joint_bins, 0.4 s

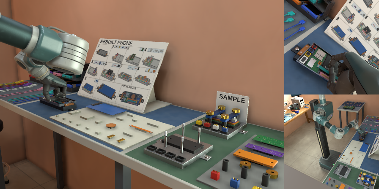R joints 67 13 -94 98 29 -82 91, 508 110 18, 1 1 -100, 100 2 1, 0, tips 18 40 103, 23 49 104, 7 44 65, -10 42 58, -21 41 53. Torso joints 685. Base. Camera -48 -876 332, 72 65 -25, 68 -74 1

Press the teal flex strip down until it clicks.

128 128 128 129 128 128 128 0 128 128 128 128 128 128 128 129 127 128 128 128 128 128 127 128 128 128 128
